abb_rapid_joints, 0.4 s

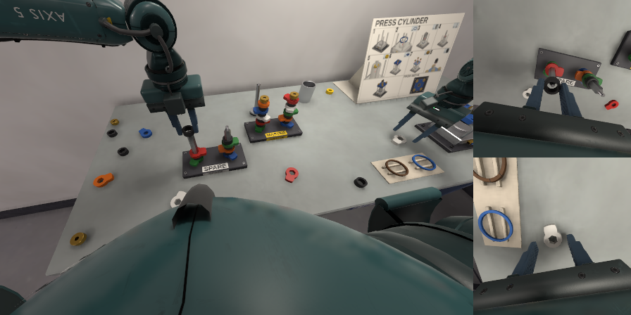R joints 110 83 -121 61 98 -82 47, 369 -669 42, 1 2 -100, 95 32 1, 54. L joints 118 22 -109 102 -66 77 73, 417 48 150, 1 -1 -100, 0 -100 1, 29. Torso joints 357. Base. Head -11 53. Camera 101 -15 426, 58 -12 -80, -20 -98 0
T_ROB_R: MoveAbsJ [110.3,83.2,-121.2,60.8,98.5,-81.6,47.5], vmax, fine, tool0;
T_ROB_R: g_MoveTo 54.1;
T_ROB_L: MoveAbsJ [118.1,21.8,-109.4,102.3,-66.2,76.9,73.3], vmax, fine, tool0;
T_ROB_L: g_MoveTo 29.0;
Set_torso [357.3];
Set_base [0.0,0.0,0.0];
Set_head [-11.4,53.4];

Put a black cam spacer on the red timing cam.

T_ROB_R: MoveAbsJ [108.0,82.0,-121.9,58.8,100.4,-79.5,46.3], vmax, fine, tool0;
T_ROB_L: MoveAbsJ [114.8,20.9,-113.4,103.7,-70.3,71.3,74.8], vmax, fine, tool0;
T_ROB_L: g_MoveTo 0.0;
Set_base [-0.2,0.0,0.0];
Set_head [-11.5,53.2];
